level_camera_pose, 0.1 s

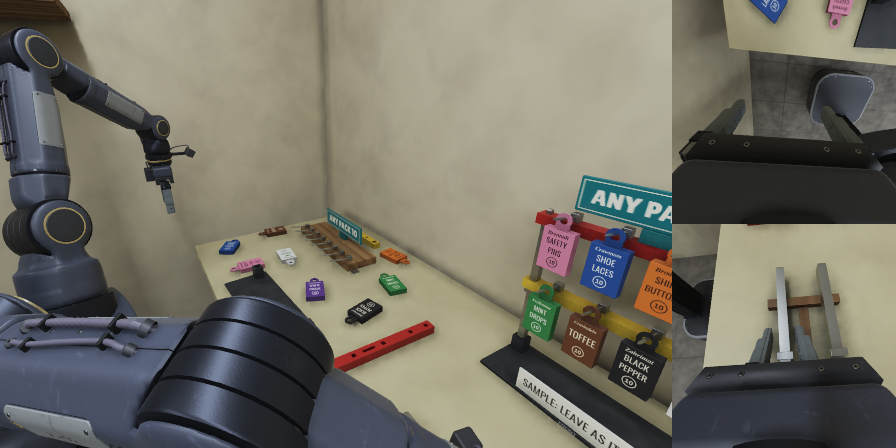R 107 529 292, -34 71 62, 87 0 49, 32. L -515 335 1005, 0 100 0, 49 0 -87, 110. Base. Camera 559, -1 38 92, 100 2 0
R527632323466571562587500549032 L371584501500600500549500413110 B500500500

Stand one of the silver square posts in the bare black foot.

R525635325466571562587500549032
